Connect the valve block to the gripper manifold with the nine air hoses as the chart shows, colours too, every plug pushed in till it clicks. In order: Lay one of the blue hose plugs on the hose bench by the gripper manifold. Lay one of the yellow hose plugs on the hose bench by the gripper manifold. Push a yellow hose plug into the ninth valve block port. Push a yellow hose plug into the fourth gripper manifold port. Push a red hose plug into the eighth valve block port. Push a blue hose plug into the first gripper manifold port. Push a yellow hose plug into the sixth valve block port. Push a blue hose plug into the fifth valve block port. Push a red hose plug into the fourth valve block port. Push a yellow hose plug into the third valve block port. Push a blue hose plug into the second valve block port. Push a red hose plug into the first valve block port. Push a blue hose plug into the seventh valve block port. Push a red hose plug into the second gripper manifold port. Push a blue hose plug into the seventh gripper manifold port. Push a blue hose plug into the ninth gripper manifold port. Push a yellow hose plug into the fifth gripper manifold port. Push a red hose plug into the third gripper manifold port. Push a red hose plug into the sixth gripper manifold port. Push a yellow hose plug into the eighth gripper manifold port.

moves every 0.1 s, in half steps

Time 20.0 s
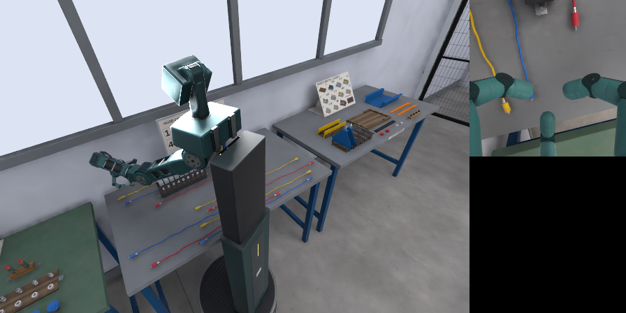C538 R335721482520598493489495401037t500473636i523514636m477514636e384674451

R500542500e500542500
R500540500e500540500
R500538500e500540500
R500540500e500540500
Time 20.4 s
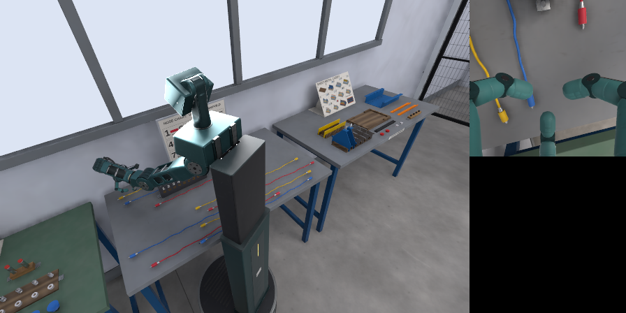C538 R335730482520598493489495401037t500473636i523514636m477514636e384683451

R500540500e500540500
R500538500e500540500
R500534500e500540500
R500524500e498534500
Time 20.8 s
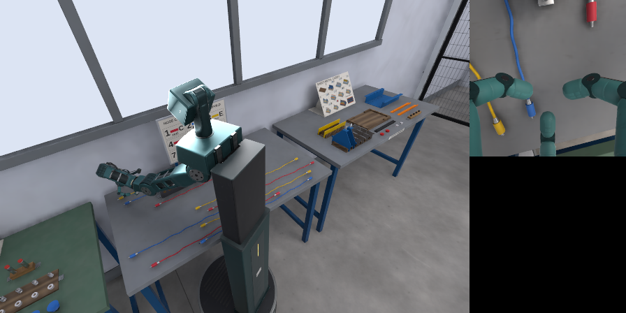C538 R335738482520598493489495401037t500473636i523514636m477514636e384692451

R500510500e498518500
R500502500
hold
hold
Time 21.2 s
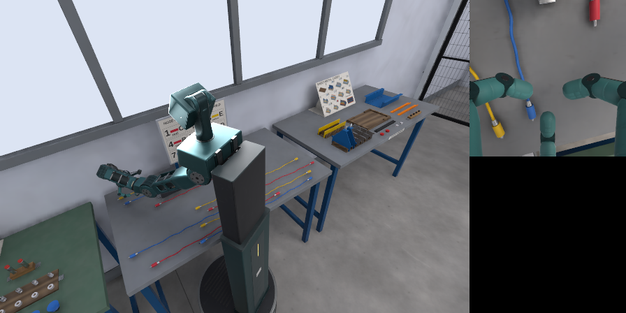C538 R335739482520598493489495401037t500473636i523514636m477514636e384694451

hold
R494506500500494502500
R486508497500488506500
R480510497499480508500
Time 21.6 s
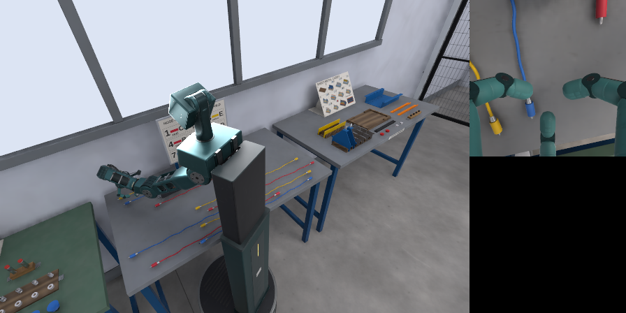C538 R333741482518598494495495400037t500473636i523514636m477514636e384695450

R476514496499476510500
R470518496499472514500
R466520494499468514500
R464518493501466514500
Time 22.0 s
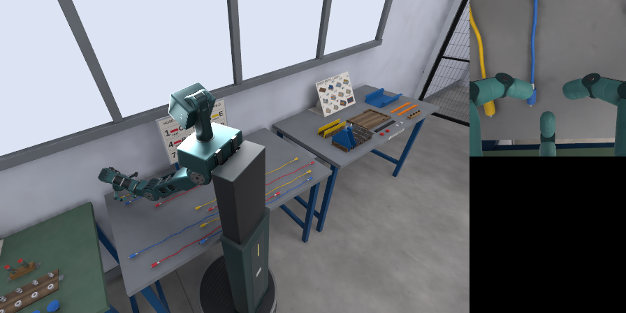C538 R326744481510599496518495402037t500473636i523514636m477514636e386699449

R466518494503468514500
R470518496503472512500
R476514496501476510500
R482512497501482508500
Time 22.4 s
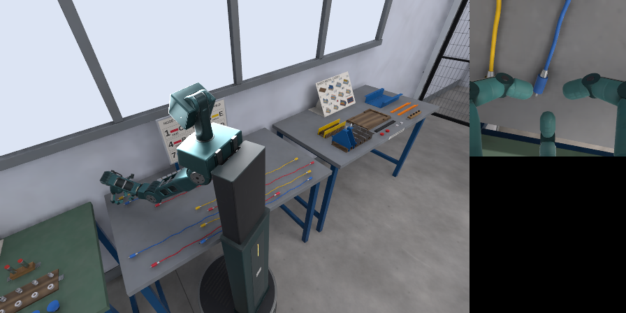C538 R320748480502600499538498408037t500473636i523514636m477514636e387702448

R486508499502488506500
hold
R500500500500498502500
R500500500
